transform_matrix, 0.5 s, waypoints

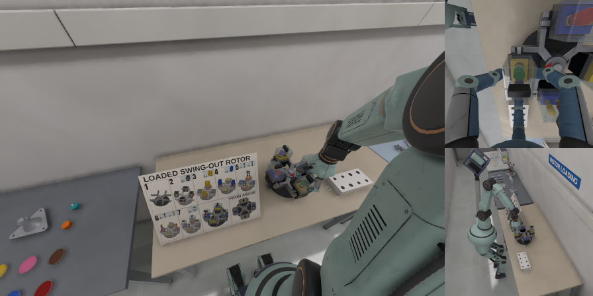R 260 -236 151, 0 -1 -100, 86 -51 0, 54, tips 0 -34 146, 31 18 146, -30 17 147. Base. Camera 51 188 683, 66 -18 -73, -27 -96 0
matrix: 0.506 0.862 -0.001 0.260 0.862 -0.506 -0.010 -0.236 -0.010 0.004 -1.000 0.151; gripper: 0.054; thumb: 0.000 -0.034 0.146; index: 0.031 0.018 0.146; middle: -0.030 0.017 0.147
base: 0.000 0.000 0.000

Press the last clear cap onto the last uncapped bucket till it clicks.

matrix: 0.506 0.862 -0.001 0.260 0.862 -0.506 -0.010 -0.235 -0.009 0.004 -1.000 0.152; gripper: 0.065; thumb: 0.000 -0.041 0.147; index: 0.037 0.021 0.147; middle: -0.036 0.020 0.147
